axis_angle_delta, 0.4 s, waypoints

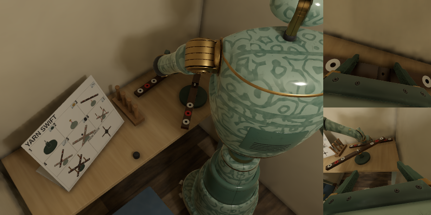R 289 -106 224, 50 71 -49, 82 -57 0, 110. L 511 380 29, 48 51 -71, 74 -68 1, 100. Base. Camera -690 325 1261, 60 4 -80, 7 -100 0

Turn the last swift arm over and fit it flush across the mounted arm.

right position: 0.0 0.0 0.0
left position: -1.0 -1.1 -0.3; rotation: -0.51 0.41 0.76 0.7; gripper: 10.0
base: 0.0 0.0 0.0
